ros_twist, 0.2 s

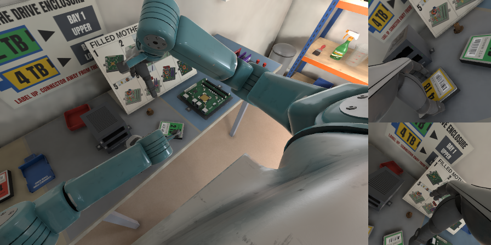R 490 -180 241, 0 0 -100, 100 0 0, 96, tips 15 -12 123, 21 106 124, 4 106 125. L 406 -82 16, -1 0 -100, -95 -32 1, 64, tips 15 -9 125, 21 -88 125, 4 -88 125. Base. Head -37 54. Camera 112 -44 574, 46 -35 -81, -60 -80 0

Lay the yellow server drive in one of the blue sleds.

right_twist: {linear: {x: 0.000, y: 0.000, z: 0.000}, angular: {x: 0.00, y: 0.00, z: 0.00}}
right_gripper: {position: 0.096}
right_thumb: {thumb_x: 0.000, thumb_y: 0.000, thumb_z: 0.000}
right_index: {index_x: 0.000, index_y: 0.000, index_z: 0.000}
right_middle: {middle_x: 0.000, middle_y: 0.000, middle_z: 0.000}
left_twist: {linear: {x: -0.001, y: 0.001, z: 0.106}, angular: {x: 0.00, y: 0.00, z: 0.00}}
left_gripper: {position: 0.049}
left_thumb: {thumb_x: -0.005, thumb_y: 0.016, thumb_z: 0.005}
left_index: {index_x: -0.003, index_y: -0.005, index_z: 0.000}
left_middle: {middle_x: 0.000, middle_y: 0.000, middle_z: 0.000}
cmd_vel: {linear: {x: 0.000, y: 0.000}, angular: {z: 0.00}}
head: {pan: 0.00, tilt: 0.00}
